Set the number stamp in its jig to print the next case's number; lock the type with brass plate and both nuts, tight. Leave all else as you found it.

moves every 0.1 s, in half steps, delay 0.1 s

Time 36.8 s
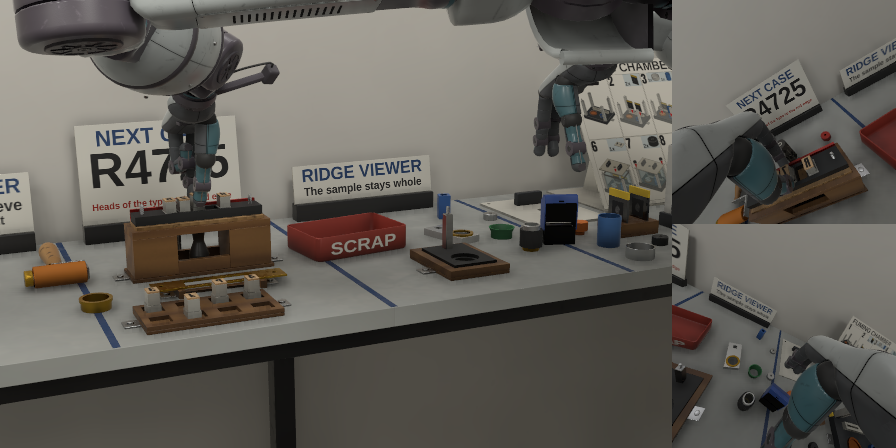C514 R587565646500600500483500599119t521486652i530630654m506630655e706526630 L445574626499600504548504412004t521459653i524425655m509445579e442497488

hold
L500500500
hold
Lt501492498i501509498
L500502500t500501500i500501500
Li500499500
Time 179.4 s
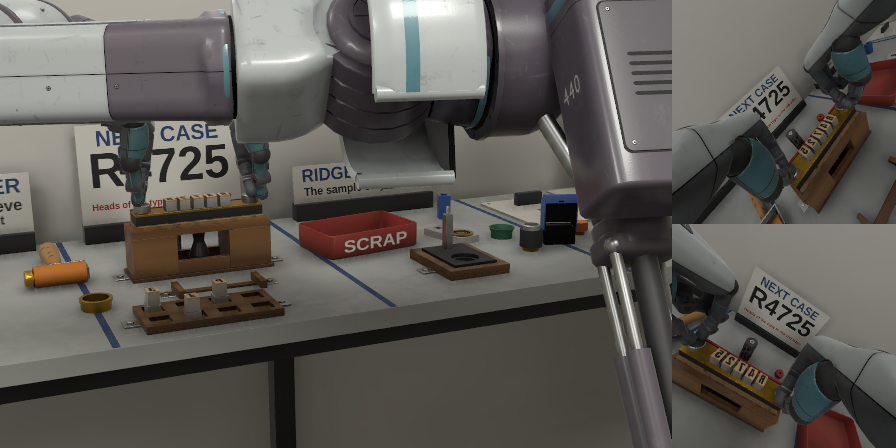C514 R467576632500600500460500592000t513550651i528550648m509554590e591494625 L424572617497600505502505400000t526450650i525430654m509444579e391516479

R494496506509482503500t508485502i496525506m500500502 L514506503505488493500t495514503i498491500m500502511
R494490506506478502500t508484503i496526507m500500502 L512498502504484495500t498516503i495486502m500500509
R494490504503476503500t508488502i495529507e520492503 L502494501501480498500t501517503i496485502m499500507
R495496502501478503500i497521504 L496496501500478500500i498493501m500500503
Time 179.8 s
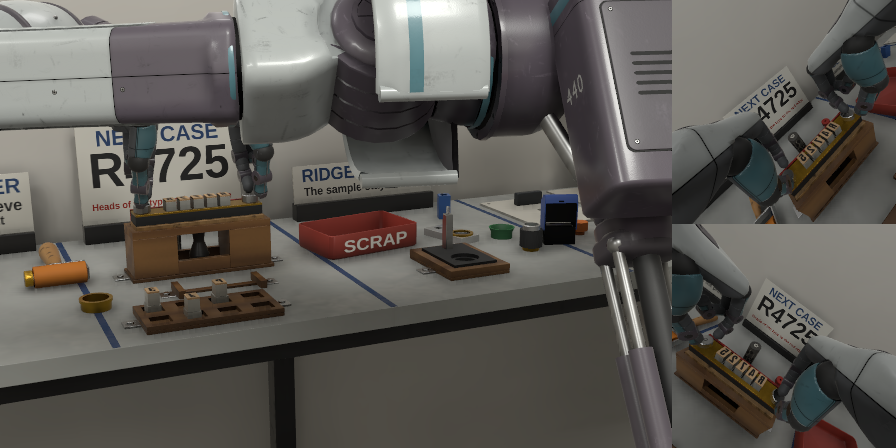C514 R466574633497600504446495584009t520535653i524574654m509554592e594493625 L427572618499600508515508401013t521465653i524418655m509445590e392517479

R497498501502484501500 L497498501500486500500t500502500i499499500m500500502
Ri499503500 Lm500501502
Ri500497499 Lt500498500
hold
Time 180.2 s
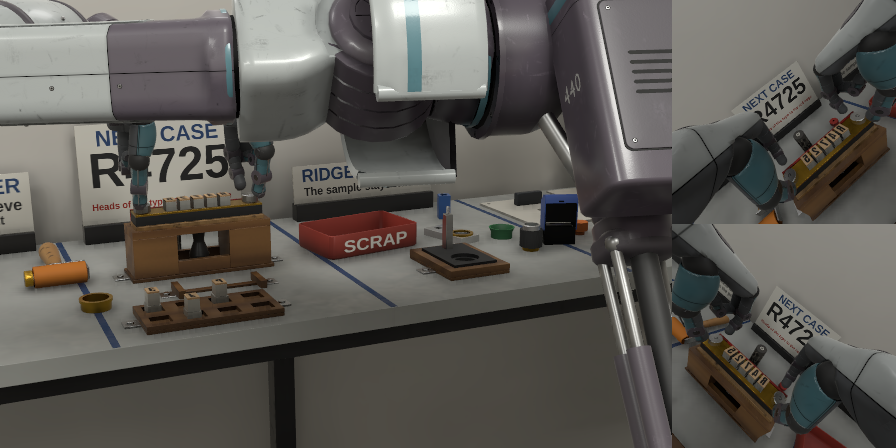C514 R466573633497600505440494580015t522534653i523584655m509554593e595493626 L426571618498600508521508403015t521467653i523417655m509446592e391516479

L500500500500498500500
R499500502498480499500i500499500 L500500500500478500500
R499500502500456500500e540506508 L503502499500456500500
R503502503499442502500 L504502501500444500500
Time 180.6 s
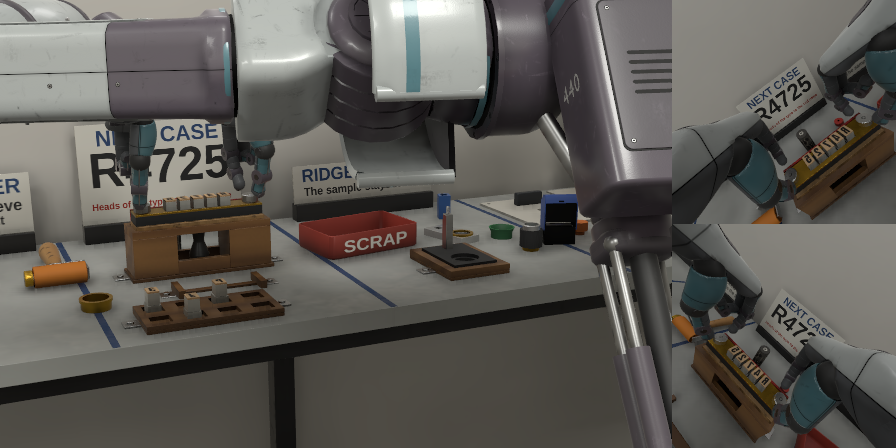C514 R465573633496600504429495570014t522534653i523583655m509554593e599493626 L426571617498600508536508407015t521467653i523417655m509446593e391515482

R504504501499438502500e542512509 L502504501500440500500
R499502504499440502500 L502504501500440500500
R497506501499442502500 L500508500499440502500e502440577
R499512502497442501500 L500512500497442501500e506452585
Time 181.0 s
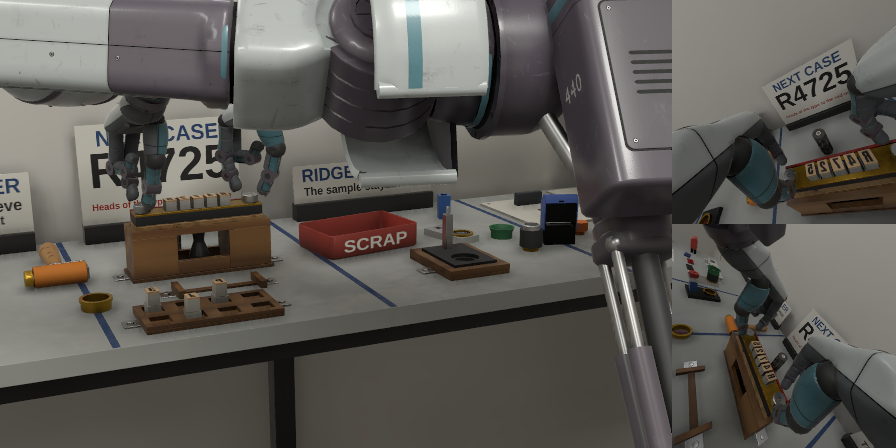C514 R465575633495600502405495532014t522534653i523582655m509554593e605497627 L426572617496600507573508432014t521467653i523417655m509446593e391504494

R499508504497444501500 L501510503497444501500e509452586
R499506504497456503500t500502500i500497500 L501506503497456501500t500496500i500504500e510456567
Rt500504500i501496500 L500504500499478502500t500495500i501506500
R500498500i501496500 Lt500499500i501506500
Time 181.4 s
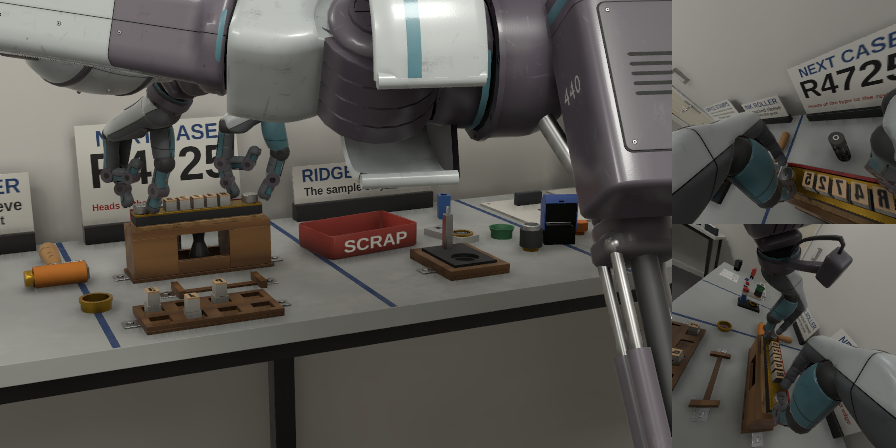C514 R465576633494600499400494503012t522535653i523580655m509554593e607505629 L426574618494600505590507456011t521465654i523420655m509446593e393497507

R498496495500500500500t500503500i501496500 Li501506500
Rt500503500i500496500 Li501506500
Rt500498500i500496500 L500502500498500499500t502486496i502512496m500500499
R501502503500500500500i500496500 Lt503472491i504524490m500500496
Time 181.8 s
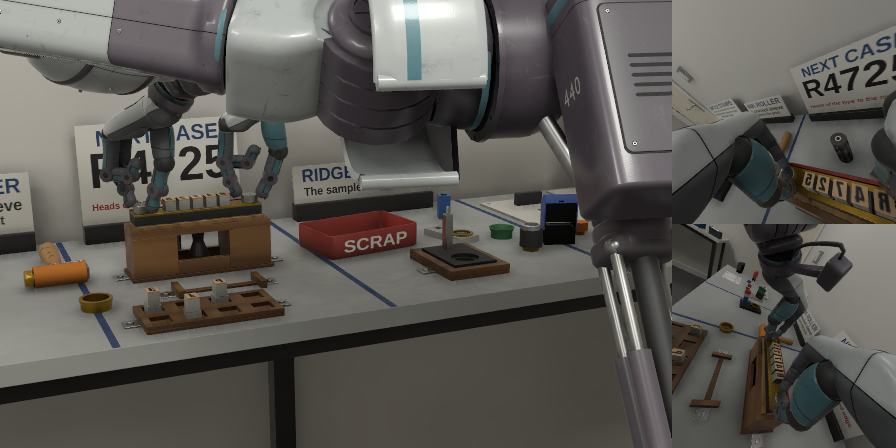C514 R465576633494600499400494502008t521537653i524577655m509554593e607505629 L426573617494600505590508457010t521465654i524425656m508446593e393496507

Rt501506499i501495499m500500499 Lt504462486i506533484
Ri501495498m500500498 Lt504465487i505531486m500500496
Ri501495498m500500497 Lt503477491i504523489m500500496
Rt500506499 Lt503477490m500500496
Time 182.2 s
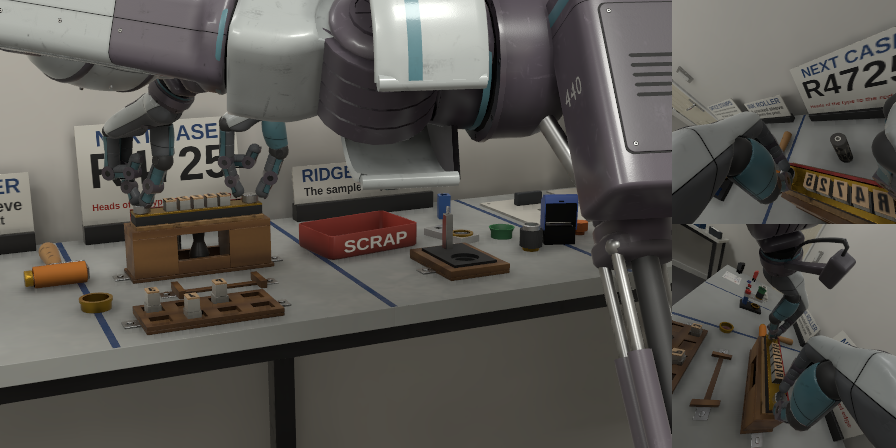C514 R465575633494600499400494502006t522538653i524574654m509554591e607505629 L426573617494600504590507457000t523453651i527431653m509446588e393496507

Lt503476490i503525488m500500496
Rm500500499 Lt502475489i502526487m500500496
hold
R497504501500508500500 L499508502500508500500m500500496
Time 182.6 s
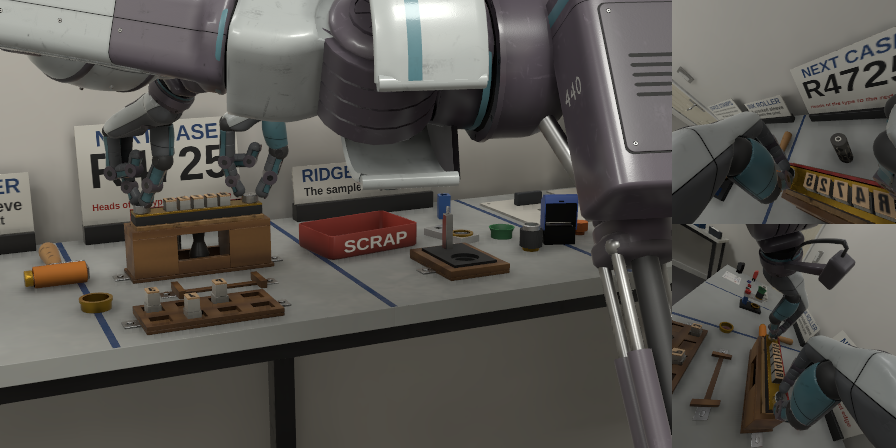C514 R466575633494600499400494502005t521539653i524574654m509554589e607505629 L426573617494600505590507457000t521453651i526432653m509446583e393496507

R498504499500522500500 L500506500500522500500
R498502499501534498500 L500506500500534500500
R498502499501540498500 L499504502500542500500m500499498
R499500502500542500500e488454491 L499504502500544500500
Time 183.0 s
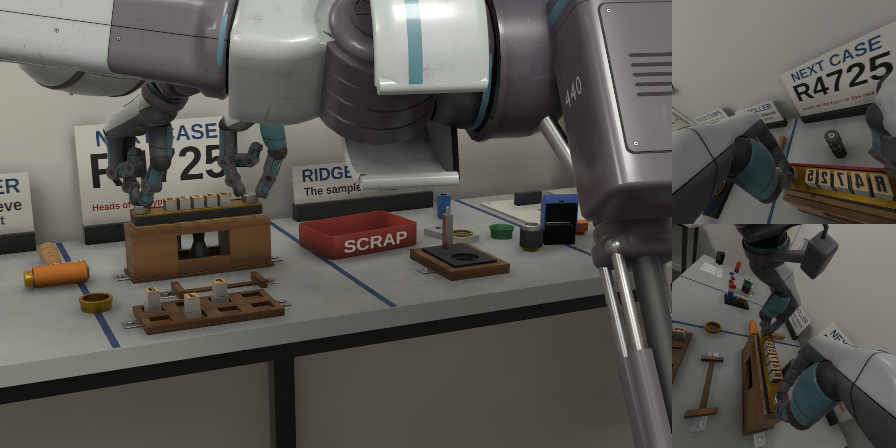C514 R465575633494600501403494524004t520539653i525573654m509554589e606497628 L426573617494600505578508438000t525452651i525431653m509445580e392501499

R500502500500542500500 L499504502501544498500
R499502502500534500500 L501502503503534499500
Rt501503499i500498500 L501502503503518499500
Rt501504499i500498500m500500499 L503502503
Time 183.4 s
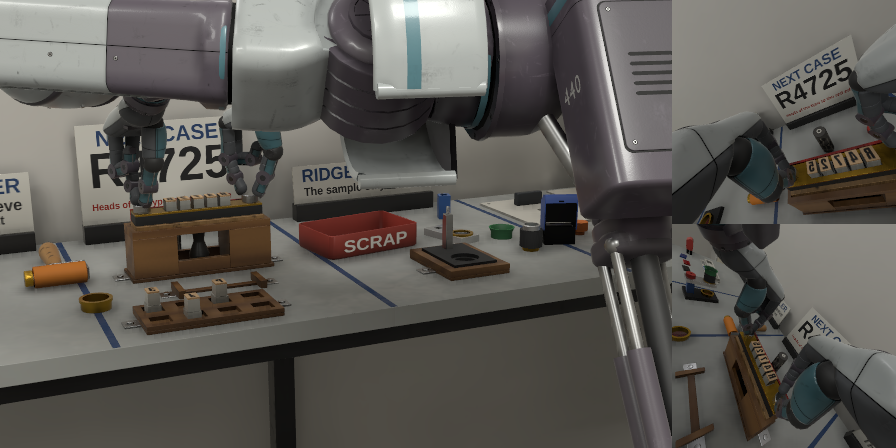C514 R465575633494600502411494546000t521542652i525571653m509554589e604493627 L425573617496600507563508423000t528452651i525431653m509445579e391507490

Rt501505499i500497500
Rt501505499i500496499
R501508503501504498500t501506499i500495499m500500499 L505506504498508499500
R503516503499512496500t501506498i501494498 L507514505497514497500
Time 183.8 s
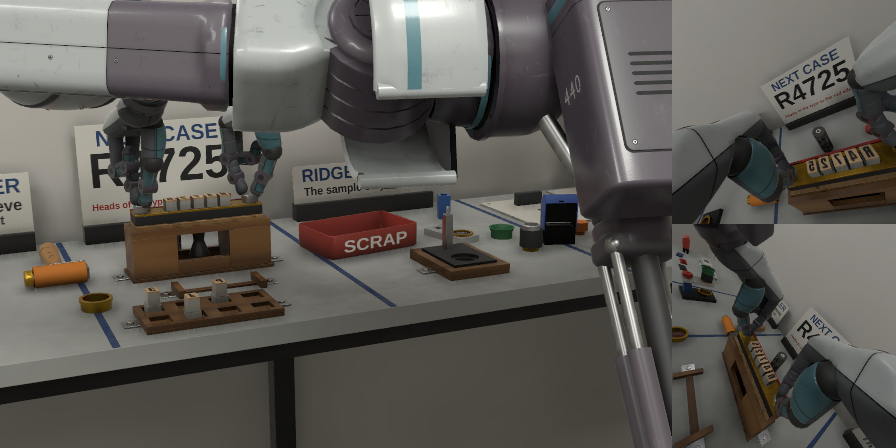C514 R465575633495600502412494547000t521545652i525570654m509554588e604493627 L425572617496600506562508422000t528452651i525431653m509445579e391507490

R505522504498522493500t501506498m500500498 L509520505495524496500
R508528507496534492500t501505498i501492497 L513524505493536495500
R512532507495544492500t502505499i501491497e472494494 L518528504493548495500
R516534508495554492500t502506498m500500499e460494492 L520532503493558495500
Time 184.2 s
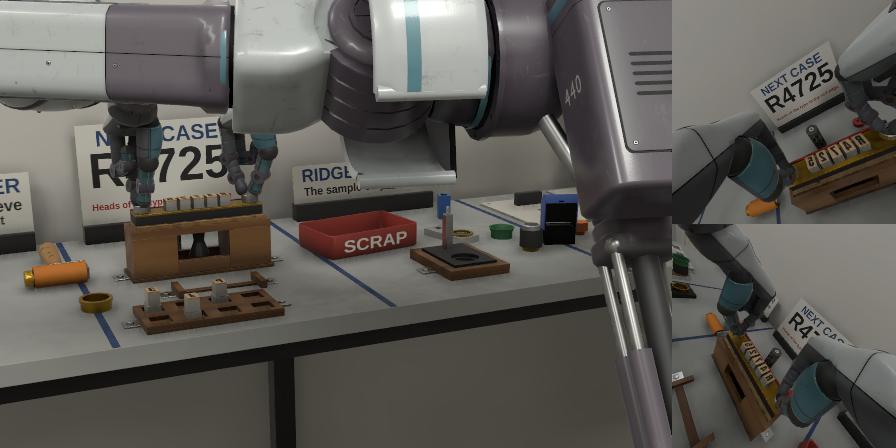C514 R465575633497600501424497565000t520548651i525570654m509554586e599491626 L425572617497600504543505410000t528451650i524430653m509445579e391510485

R517534506496562492500t503507498i501489496e457496491 L521532501493564495500
R518534504496566492500t503507498i501488496m500500499e443502488 L522534499493568495500
R520534503496554492500t503508497i501487495e451502489 L522532497496556494500
R522534504498528493500t503508497i501485495m500500499 L526534499496532494500
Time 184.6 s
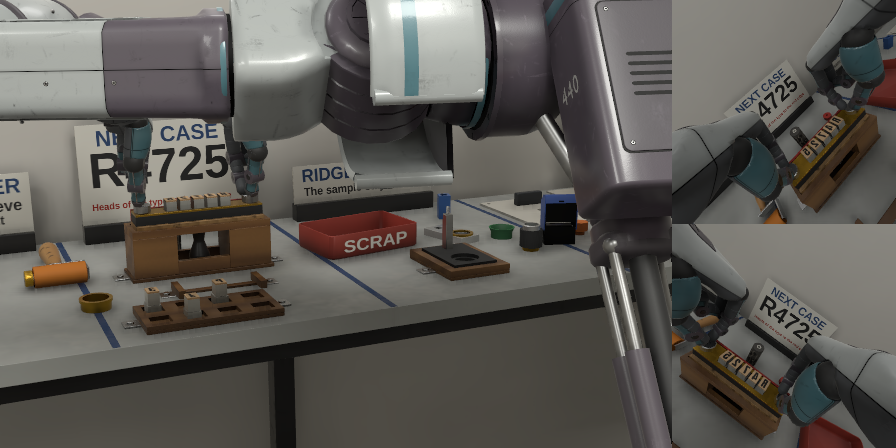C514 R465574632497600500457499591000t519549651i525571654m509554585e590489624 L424572617497600504503504400000t527449650i524429654m509445579e391515480

R524534504t504509497
Rt504510497i502484494m500500499 L530532498
Rt504511496i502483493m500500499
R519528505498500493500t504509497i502485494 L526526499496502494500t498483492i505525488m500500501
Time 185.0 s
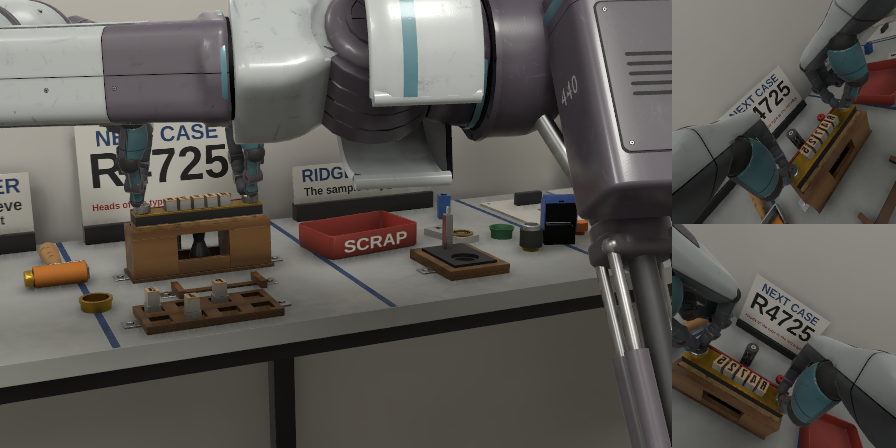C514 R465574632497600501460498592000t520549650i526571654m509554584e589489623 L424572617497600505500505400000t527449650i524429654m509445579e391516479

R513516505501492496500t502499500i499495498m500500503 L521516501500496494500t496496498i502511495m500501506
R509508503504486499500t501488502i497507500m500500507 L518506502502490494500t495512502i499494500m500501512
R508500503504482499500t501485503i497511501m500501508 L516500504503484497500t496517503i499488501m500500508
R504496501503478499500t499483503i497513502m500500506 L508494503503480499500t499518503i498486502m500500504
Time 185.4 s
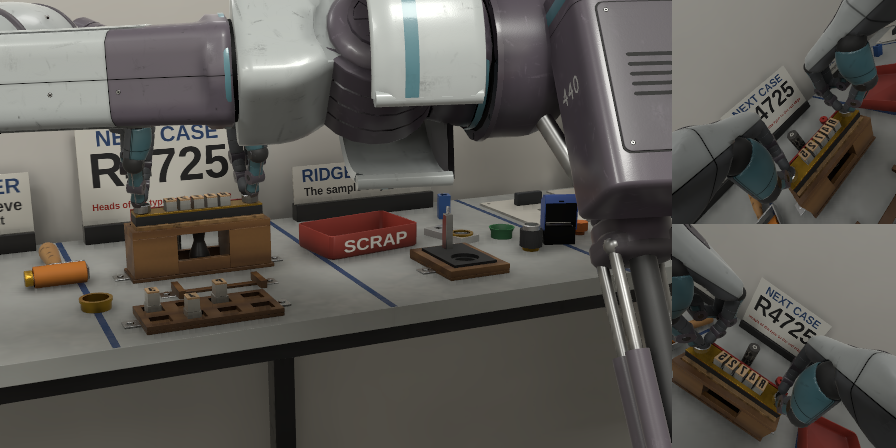C514 R467574633497600504451494587003t522542652i524576654m509554590e592489624 L427572618499600507509508401000t521456651i524425653m509446588e392518479

R498494499501476498500i498508501e518492502 L498494499501480498500t500516503i499491502m500500503
R496496499500482500500t500497500i499502500 L496496499501484498500t500505501i499498501m500500503
Lt500499500
L501500503500498500500m500500503
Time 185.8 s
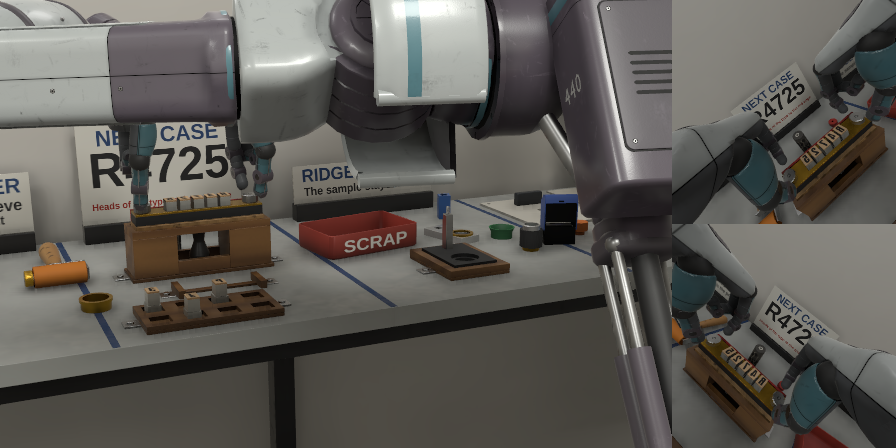C514 R466573633496600505441494580016t521533653i523583655m509554593e595488624 L426571617499600508521508403017t521469653i523417655m509446591e392517479

Rt500501500 L501500503m500500502
hold
R500500500
R500500500500496500500 L499502497500496500500
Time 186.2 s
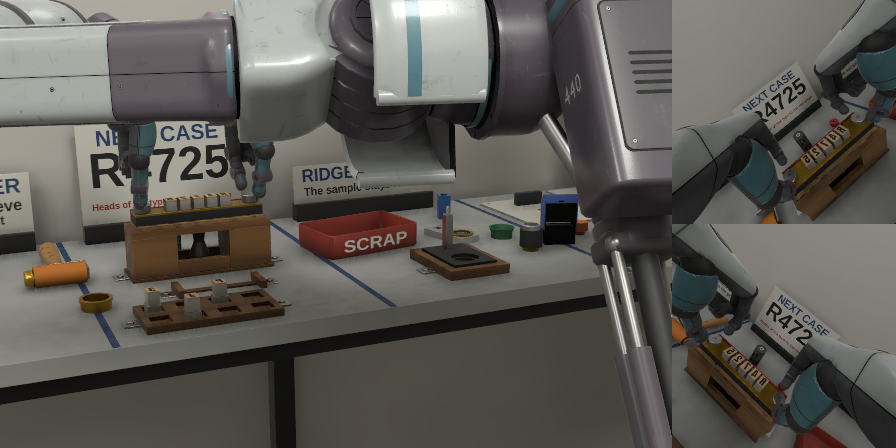C514 R466573633496600504441494580015t522534653i523583655m509554593e595488624 L426571618499600508521508403015t521467653i523417655m509446593e391517479

R499500502500474500500 L501502498500474500500
R499500502500452500500e537510509 L503500499500452500500
R502502505500442500500 L504500501500442500500
R501502504499440502500e540510508 L504504501497440501500
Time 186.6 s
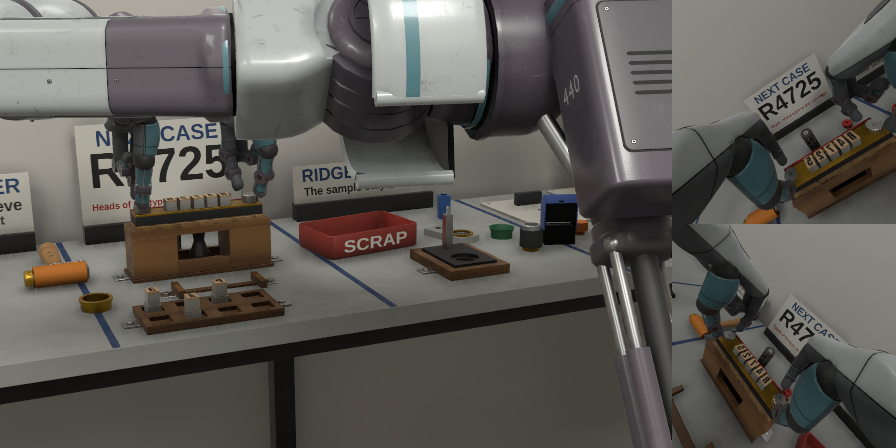C514 R465574633496600504420495560015t522534653i523583655m509554593e600490626 L426571617498600508549508413015t521467653i523418655m509446593e391512484

R499504504499440502500 L502508501497442501500
R499506504499442502500 L500510500499442502500e502450577
R499508502497446501500 L500508500499444502500e506452579
R499508502497448501500 L502510501498446499500
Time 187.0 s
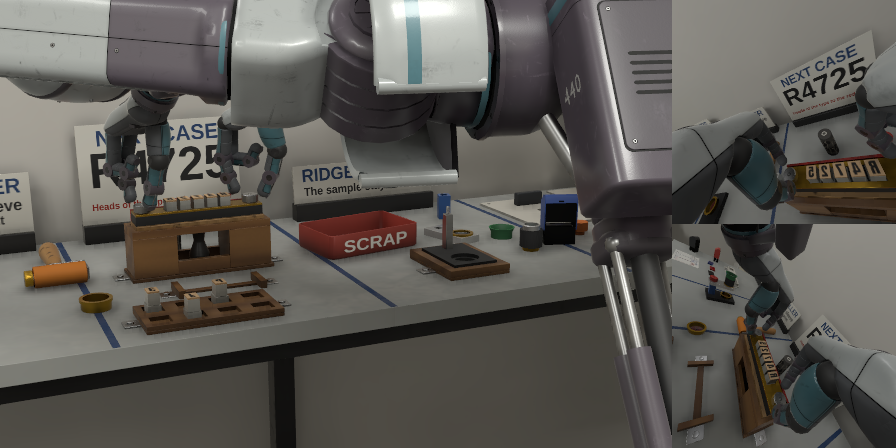C514 R465575633495600502404495526015t522534653i523583655m509554593e604492627 L426572617495600506577508437014t521467653i523418655m509446593e391504495

R499508502497458501500t500503500i500497500e509576512 L502508501497458501500t500497500i500505500
Rt500504500i501496500e506548506 L501502503499478502500t500496500i501506500
R500500500499494502500t500504500 Lt500496500i501507500
Rt500501500i501496500 Lt500501500i501507500
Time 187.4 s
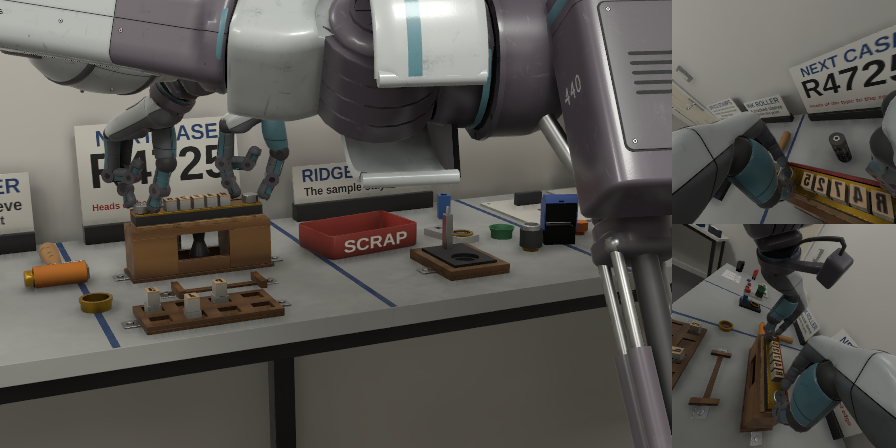C514 R465576634494600499400494502011t522536653i524579655m509554593e606504628 L426573618494600505590508457010t521464653i523423655m509446593e393496507

Rt500499500i500496500 Lt501500500i500502500
Ri500496500 Lt501487496i502514495m500500498
Ri500496500 Lt503474492i505526489m500501496
Rt501506499i501496499 L501502498t504465487i507534484
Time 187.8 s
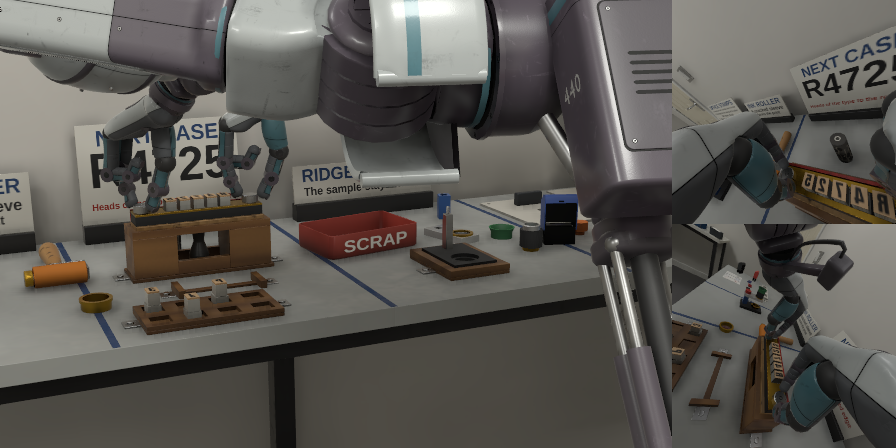C514 R465576633494600499400494502010t521535653i524576655m509554593e607504628 L426573618494600505590508457005t521462652i525427654m509446591e393496507

Rt501507499i501496499m500500498 Lt504470489i505528487m500500496
Rt501508498i501495498m500500497 Lt503479492i503523489m500500496
Rt500506499m500500497 Li505524488m500500496
Rm500500498 Lt504478491i504525488m500500496
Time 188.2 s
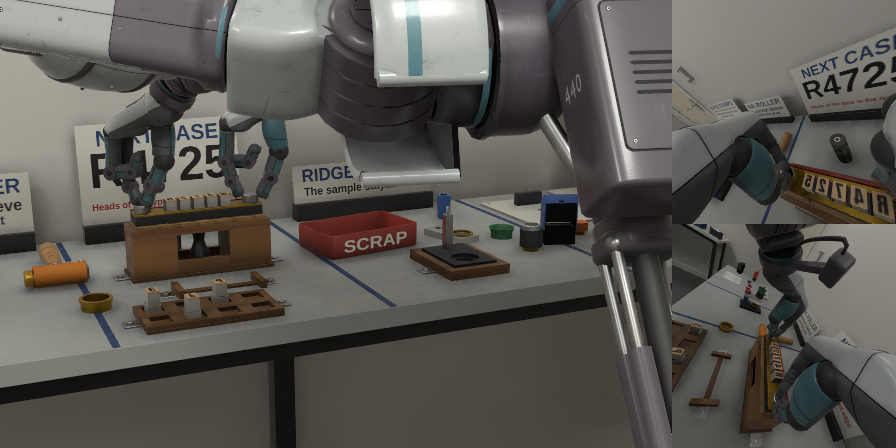C514 R465576633494600499400494502007t522537653i524574654m509554590e607504628 L426573617494600505590508457000t522453651i527431653m509446586e393496507

Lt503477490i503526487m500500496
Rm500500499
R500502500500508500500 L500506500498508499500i504527487m500500496
R500502500500524500500 L500506500498524499500
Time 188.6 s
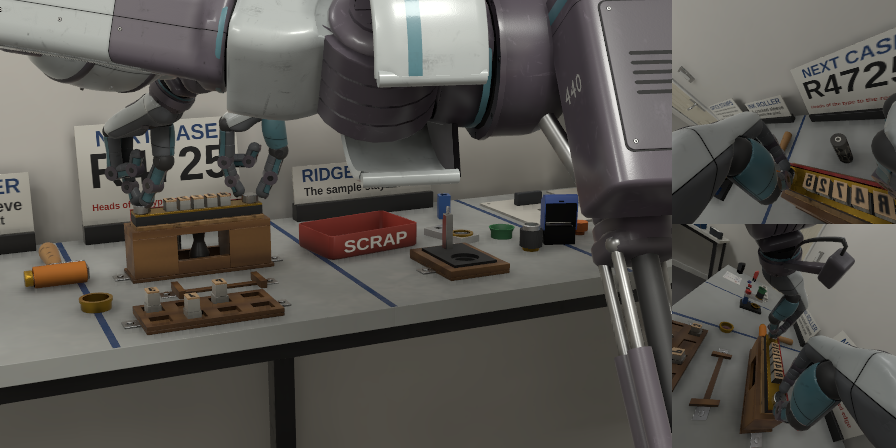C514 R465575633494600499400494504007t521537653i524574654m509554589e607503628 L426573617494600505589508455000t522453651i526432653m509446582e393496506

R500502500501536498500 L499506497500536500500
R498500499501540498500 L499504497500540500500m500498498
R498500499500542500500e486454491 L499504497500542500500
R500502500500542500500t502505499 L500502500500544500500
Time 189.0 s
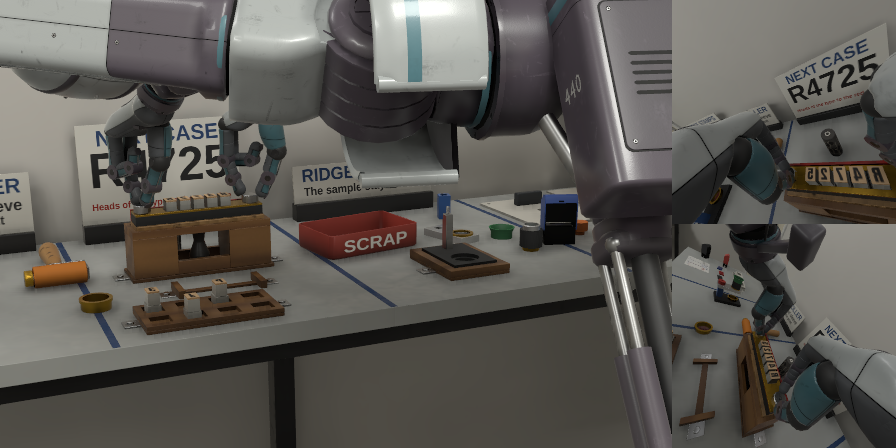C514 R465575633494600501404494528005t520538653i525572653m509554589e606496627 L426573617495600506576508436000t525453651i525432653m509445579e392501499

R498502499500532500500 L502502501500536500500
R498502499500516500500
hold
hold
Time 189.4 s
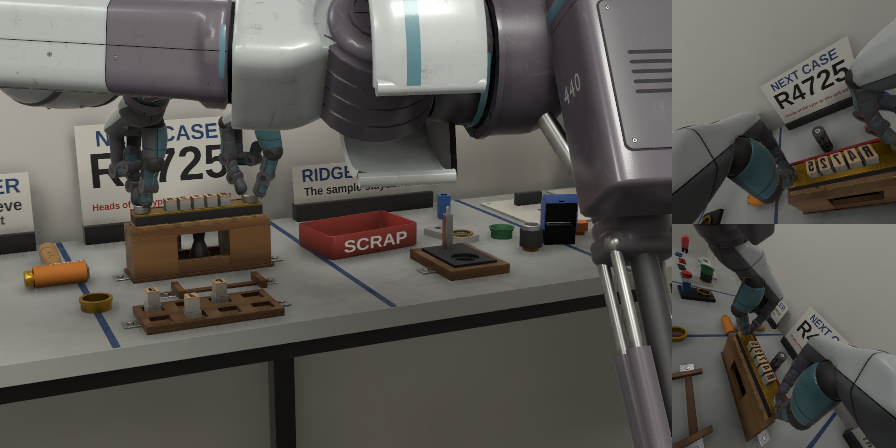C514 R465575633494600502411494546002t520540653i525571653m509554589e604491626 L426572617495600506563508423000t527452650i525431653m509444578e391506490

hold
R500504500501508498500 L506510502499510497500
R500506500501516498500 L508518503497520497500
R498506499500528500500 L509522503496532494500
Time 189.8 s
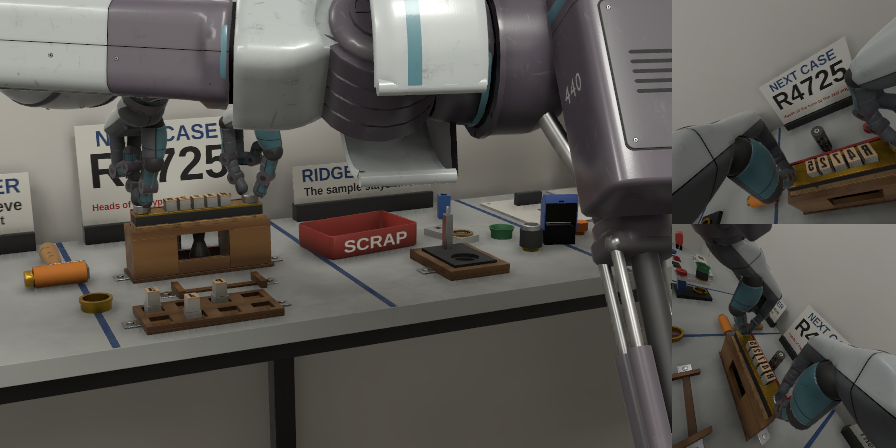C514 R465575633495600503414494551002t521541653i525571653m509554589e602491626 L426572617496600506558507419000t527452650i525431654m509444578e391507489

R498508499498538499500t501503499i500499500e472494494 L514526503492542493500
R498508499498548499500t501504499i500498500m500500499e463488491 L519530500491552495500
R499508502501556498500t502505499i500497500 L522532499493562495500
R499508502501562498500t502505499 L522532497495568496500
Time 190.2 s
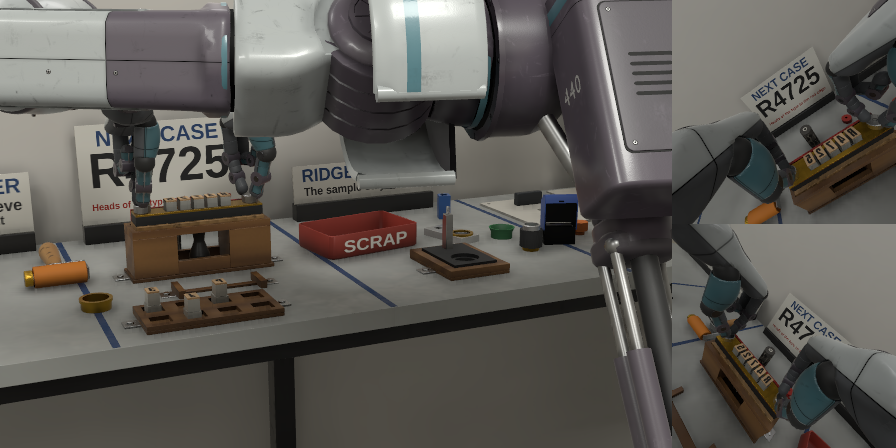C514 R465575632495600504436494577000t520543652i525570653m509554588e596489625 L425572617497600503528504404000t527451650i524430654m509444578e391513483

R501508503501560498500t502505499i501496499m500500499e440494485 L521534495496566494500
R503508503501540498500t502505498i501495498 L523534495496544494500
Rt503505499i501494498m500500498 L525534494i506528486
Rt503505499i501493498
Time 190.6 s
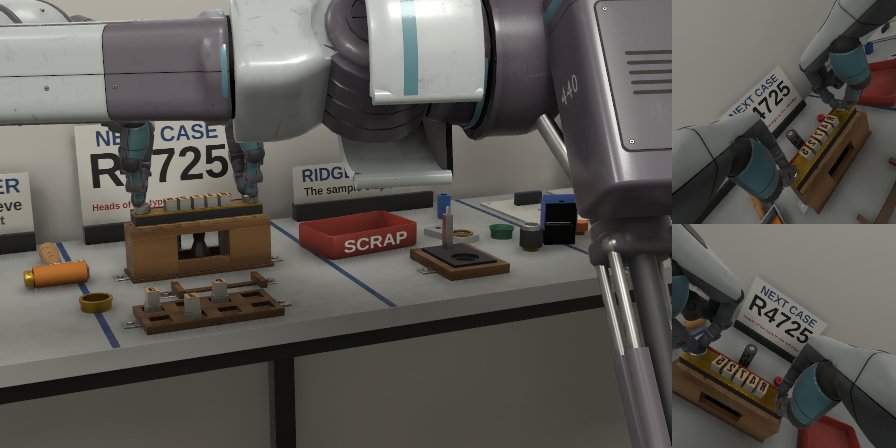C514 R464574633497600506461494592000t520546651i525570653m509554587e588488623 L424572617497600505500505400000t526450650i524430654m509444578e391516479

Rt502505499i501492497
R505510504499498497500 L527532495t499481492
R507510505497492497500t502501499i500497498m500500501 L522522497498500493500t498488495i504519491m500500502
R511510506497486497500t501493501i499506500m500500504 L517510500502492494500t496504501i501502498m500502508
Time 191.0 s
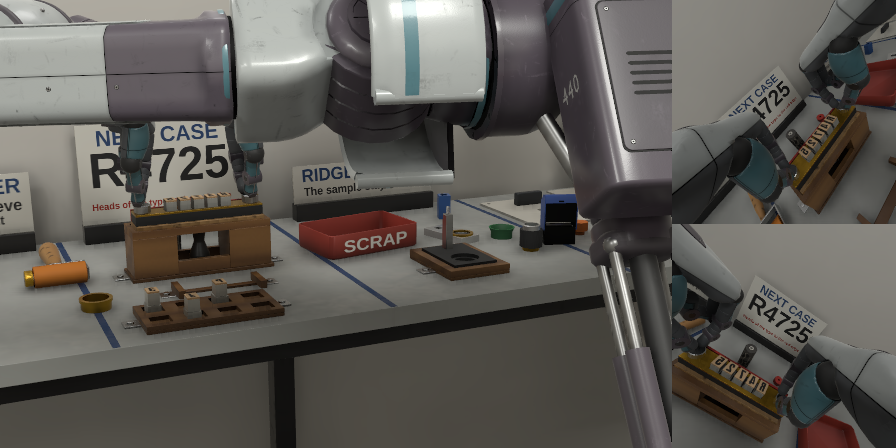C514 R465574633497600505460494592000t521547651i525570654m509554586e588488623 L424572617497600505501505400000t526450650i524430654m509444578e391516479

R509504505498480499500t500488502i498512501m499500506 L515502501504486495500t496515503i499489501m500501512
R506498502502478501500t498486503i497513502 L513496500503484497500t496517504i498487502m500501510
R502496501502476501500t497486503e522494504 L502494501501480498500t498518503i498486502m500500506
R496494499500478500500t499494501m500500501 L498494499501480498500t499509502i499495501m500500503
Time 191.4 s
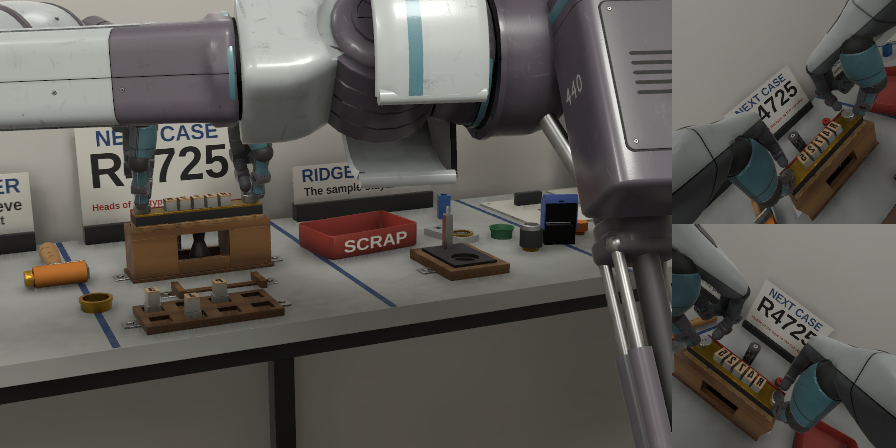C514 R466574634497600505446494584014t521534653i523582655m508554592e593488624 L427572618499600508516508402013t521466653i523418655m509446591e392518479

R496496499500486500500t500499500i500501500 L496498499501488498500t500501500m500500502
Rt500502500 L498500499500496500500i500501500
hold
Rt500501500
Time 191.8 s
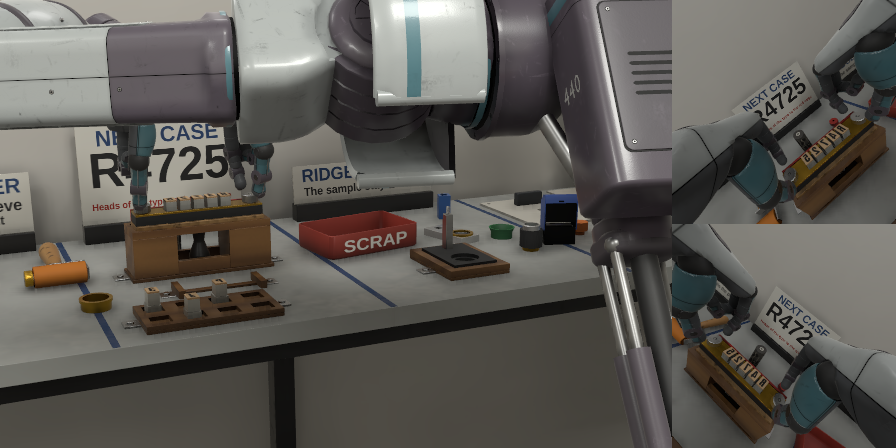C514 R465573633497600505440494580015t521533653i523583655m508554593e594488624 L426571617499600508521508403015t521467653i523417655m509446592e391517479

Lt500499500
L500500500
R500500500500486500500 L500500500500486500500
R500500500500462500500 L502500501500462500500
R504500501499446502500e545508510 L504502501500446500500
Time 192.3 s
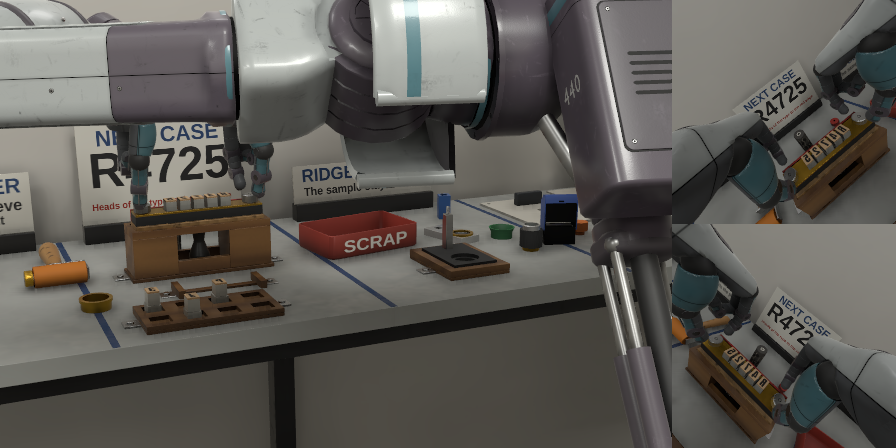C514 R465573633497600505434494575015t521534653i523583655m508554593e597489625 L426571617499600508529508405014t521466653i523417655m509446593e391515481

R505502504497440501500 L504502501500440500500
R501504503499440502500 L502506501499440502500
R497506503499442502500e525520507 L500508500499442502500e501448575
R499508504499444502500 L500508500497444501500
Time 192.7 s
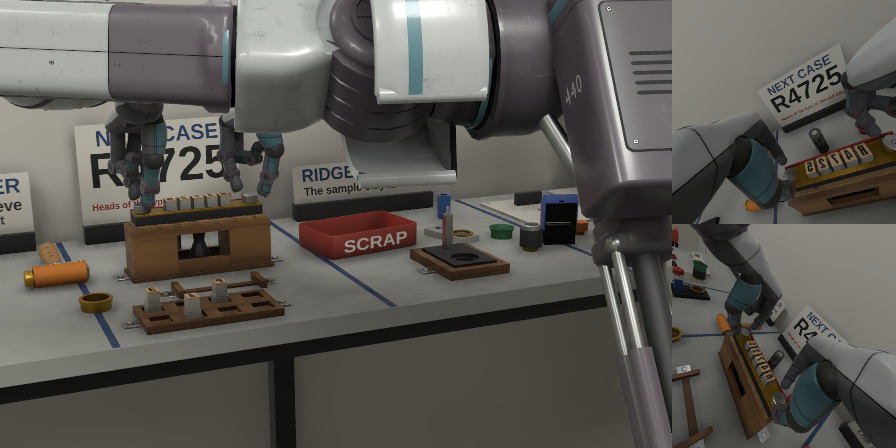C514 R466574633495600503409494540015t521534653i523583655m508554593e604492626 L426572617496600507566508426014t521466653i523417655m509446593e391505493

R499506504497446501500 L500510500498446499500
R499506502497452501500t500502500i500498500 L501506503499450502500t500498500i500502500
R499504502499470502500t500505500i500495500e505560508 L501504503497468501500t500495500i500505500
R500502500499488502500t500505500
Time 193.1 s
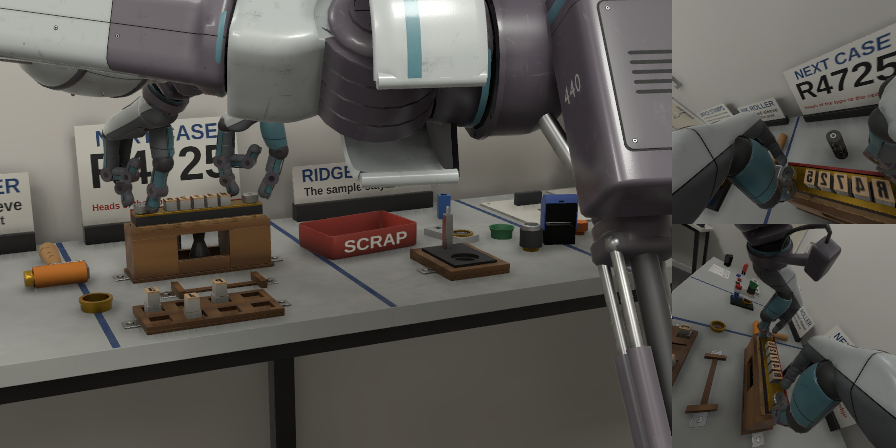C514 R465576633494600500400494504014t521534653i523582655m508554593e606503628 L426573617494600505589508455013t521465653i523418655m509446593e393496506

Rt500501500i501495500 L499500497t501500500i501506500
Rt500499500i501495500 Lt501501500i501506500
Ri501495500 Lt501493498i501506498
Ri500495500 Lt501479494i503518493m500500497
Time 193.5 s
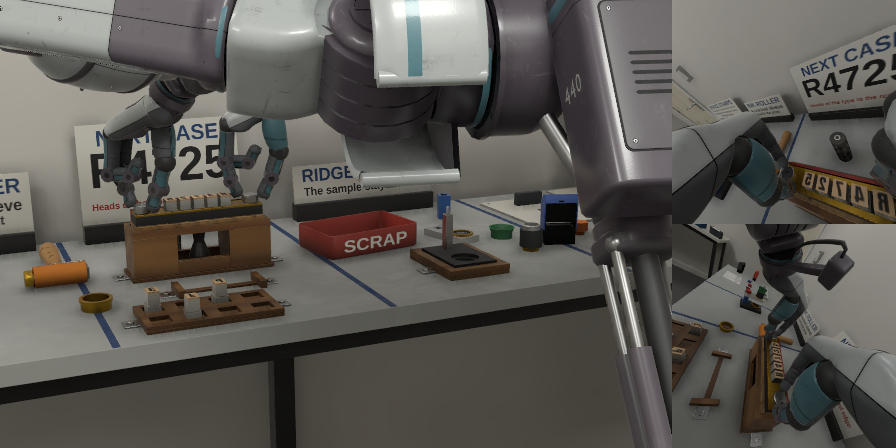C514 R465576633494600500400494502010t521535654i524576655m508554593e607504628 L426573617494600504590507457009t522465653i524423656m509446593e393496507

Rt501508498i501495498 Lt503467488i505529487m500501496
Rt501509498m500500498 Lt504466487i506531486
Rt501509498i501494498m500500497 Lt504474491i504521491m500500496
L500506500500500500500i504522490m500500496
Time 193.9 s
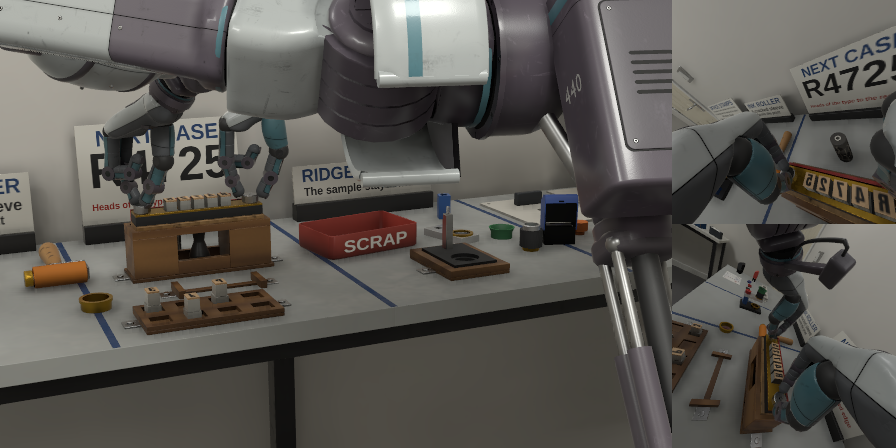C514 R465575633494600500400494502006t521538653i524574654m508554592e607504628 L426573617494600504590507457000t521453651i525431653m509447589e393496507

Rm500500498 Lt503478491m500500496
Lt503478490i504524489m500500496
Lt504478490m500500496
R499504502500502500500 L497506501500502500500t504477489i505525488m500500496
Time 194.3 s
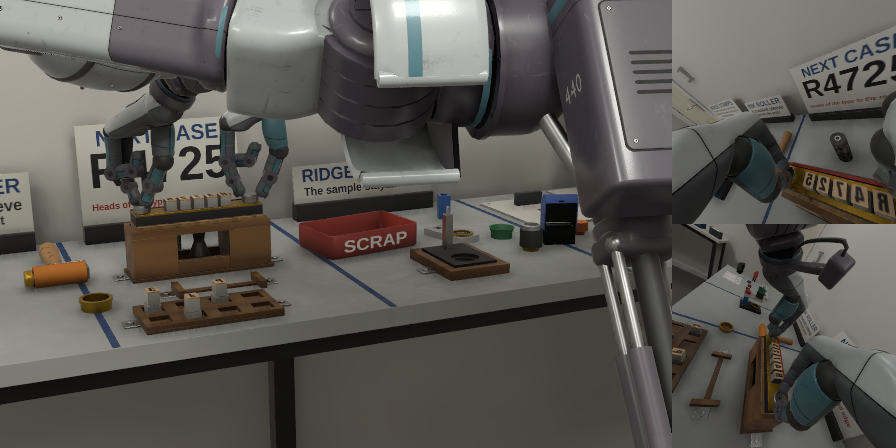C514 R465575633494600500400494502006t521538653i524573655m508554589e607504628 L426573617494600504590507457000t522452651i526430653m509446584e393496507

R499504502500516500500 L499506502500516500500
R500504500498530499500 L499506502500530500500t503476489i504526487m500499498
R498502499501538498500 L500504500500538500500
R498502499501542498500e484448490 L500504500501542498500
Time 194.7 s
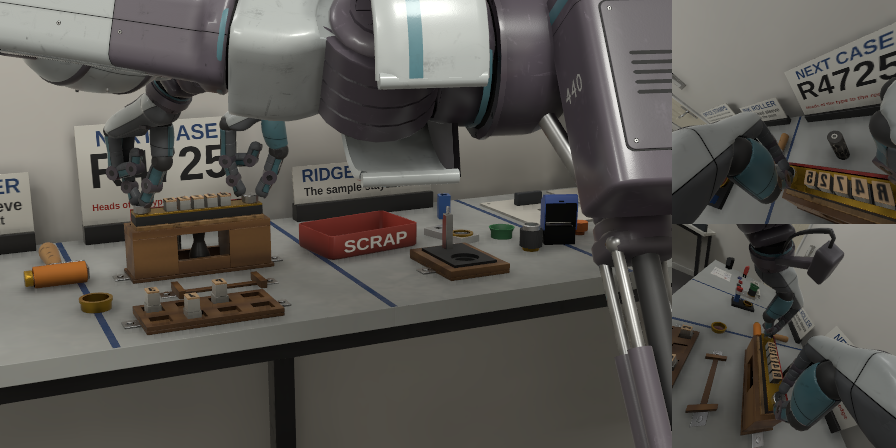C514 R465575633494600500402494517004t520539653i524573654m508554589e606498628 L426573617494600505583508445000t524452651i525431653m509446580e392500500

R500502500501542498500 L499502502501544498500m500499498
R500504500500540500500i500497499 L501502503502542501500
R500504500500526500500t501505499i500497499m500500499 L503502503502528501500
Ri500497499
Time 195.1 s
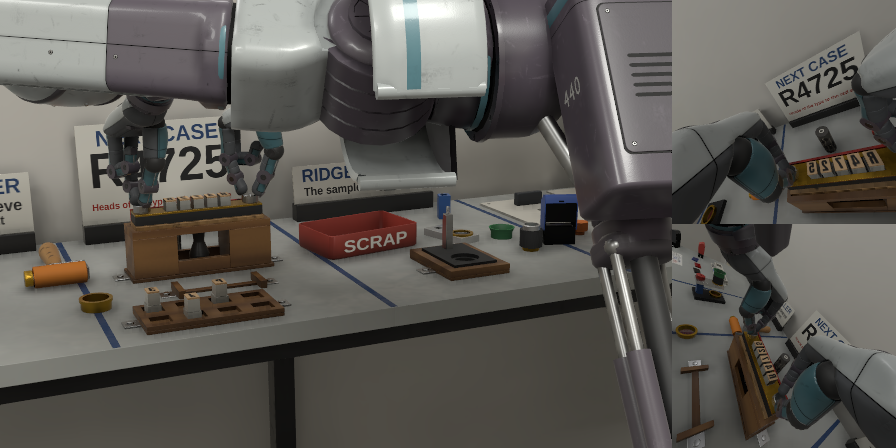C514 R465575633494600502411494544000t521543652i525569653m508554589e604492626 L425573617495600506564508424000t528451650i525430653m509444578e391507490

R501504503t502505499i501496499m500500498
Rt502505499i501495499
R501506503t501506499i501494498 L505504504501504498500
R503512503499508497500t501505499i501494498m500500499 L507510505499510497500
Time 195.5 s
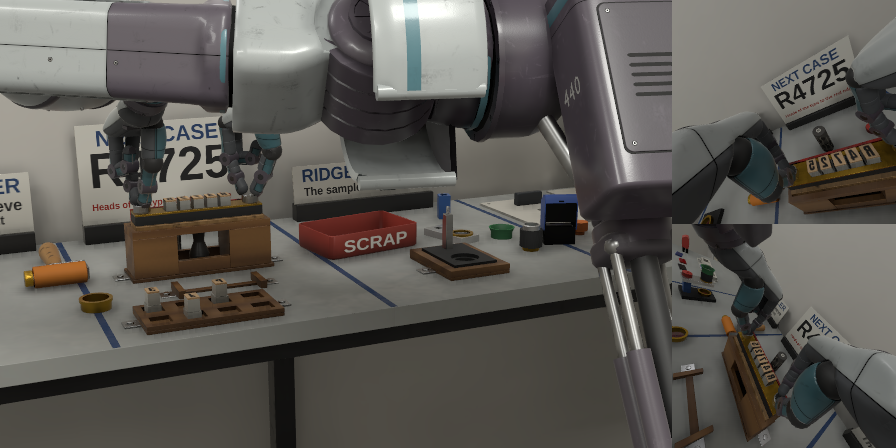C514 R465575633495600502411494546000t522546651i525568654m508554587e603492626 L425573617495600506563508423000t528451650i525430653m509444578e391508490

R505520504498518495500t501506498i501493497 L509516505497520497500
R506524506498528493500t501506498i501491497m500500499e478496496 L513522505494532494500
R510530508496538492500t502507498m500500499e474494495 L518526504492542493500
R514532507495550492500i501489496e469492493 L522530504493552495500
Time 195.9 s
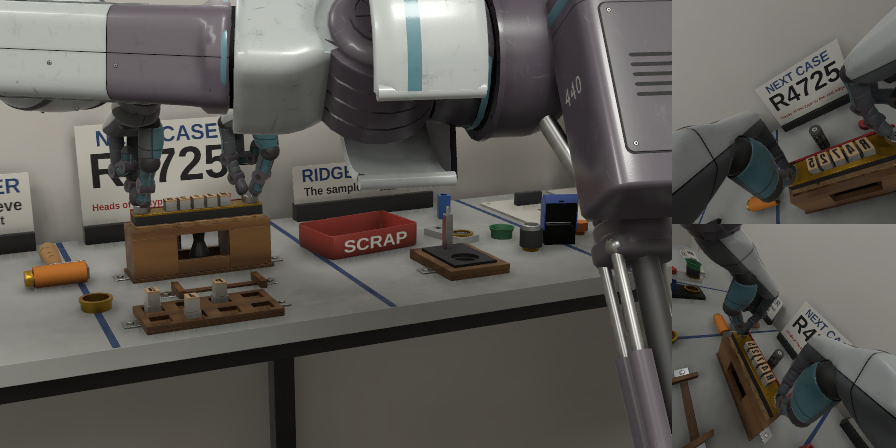C514 R465575633497600501419497559000t520547651i525569654m508554586e599490626 L425572616497600505551506414000t527450650i524429653m509444578e391509486

R519534507496558492500t504509497m500500499e458498491 L525532502493562495500
R518534504498564493500i502487495m500500499e451496489 L525532501493568495500
R519534505498564493500t504509497i502486495m500500498e447498487 L523532500493566495500
R519534505498542493500t504510497i502485494 L526532499496546494500
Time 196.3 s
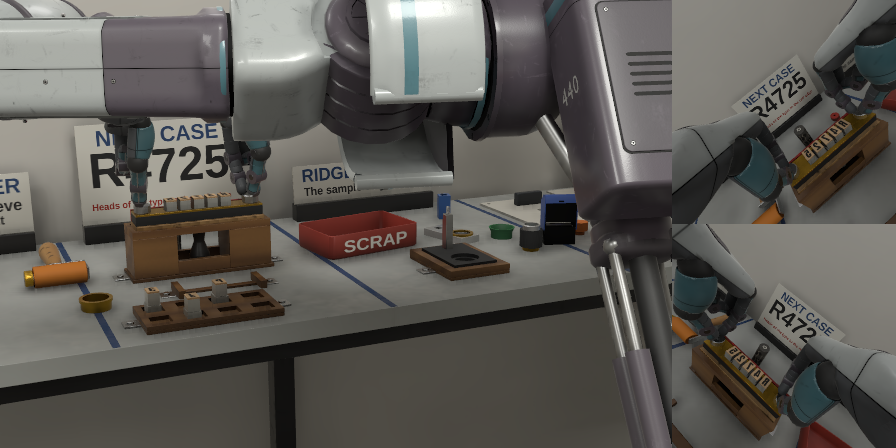C514 R465574632497600501450498586000t519548651i526570654m508554585e590487624 L424572616497600504512504401000t527448649i524428653m509444578e391515480

Rt504511496i501484494
R523534506496506492500i501483494
R523534506t505512496i501482493m500500499
Rt505513495
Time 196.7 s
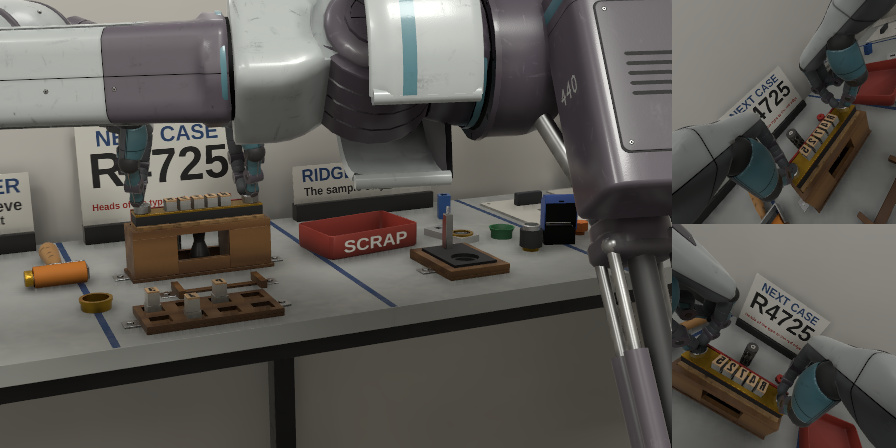C514 R465574633498600501460498592000t519549651i527570654m508554584e589487623 L424572617497600505500505400000t527448649i524428653m509444578e391516479

R522532504498502495500i501482492 L530530498t499482492
R518522504501496496500t504507497i500488495m500500502 L525520501498500495500t498490496i504519492m500500502
R511512504505488498500t503495501i498501499m500500506 L520510503502492494500t496506502i501503499m500501509
R509504503504484499500t503486503i497511501m500500508 L518502504504486495500t496517503i499490501m500500509
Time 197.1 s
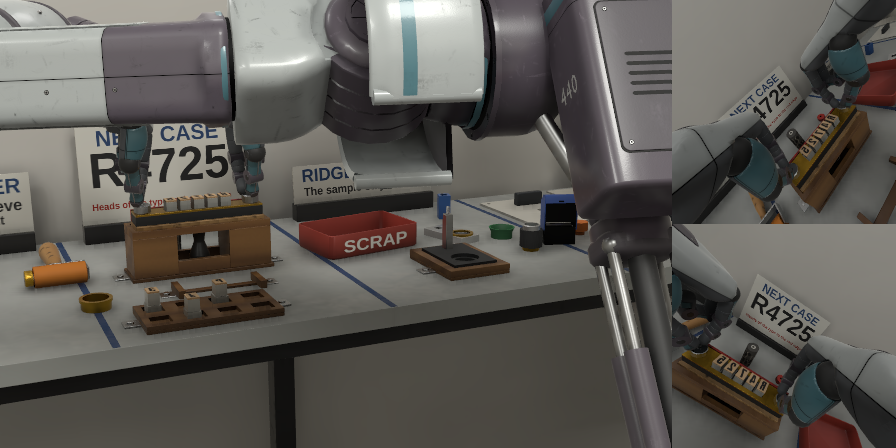C514 R465574632497600502458497591000t519549650i526570654m508554583e589487623 L424572617498600506502506400000t526448650i524429653m509444578e391517478

R507498505503480499500t501484503i497513501m500500507 L512496502501482496500t498518503i498488502m499501511
R502496501501478498500t499483503i497513502e518492502 L502494501501480498500t500518503i497487502
R496494499500480500500t500493501i499505501m500500502 L498496499501480498500t500509502i499495501
R496496499500488500500t500499500i499501500 L496498499500486500500t500501500i500499500m500500502
